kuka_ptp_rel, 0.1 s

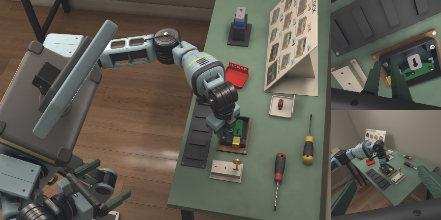R joints 104 64 -5 119 -67 79 9, 403 -263 1256, 54 79 -29, 82 -57 0, 110. L joints 126 22 -84 71 -89 98 -167, 618 139 911, 0 0 -100, 59 81 0, 19. Torso joints 325. Base. Camera 765 -792 2355, -20 55 -81, 97 22 -9

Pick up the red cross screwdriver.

L: GRIP(50.0)
